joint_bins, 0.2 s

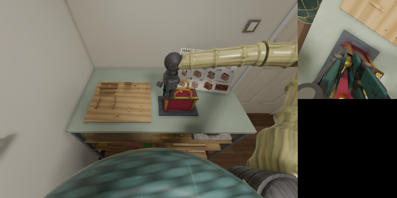R joints 107 56 66 127 92 77 154, 581 -210 169, -1 0 -100, 100 8 -1, 13. Torso joints 705. Base. Head -10 51. Camera 125 -14 727, 62 -11 -78, -17 -99 0

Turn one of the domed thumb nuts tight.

129 129 127 128 129 127 161 64 128 128 128 128 128 128
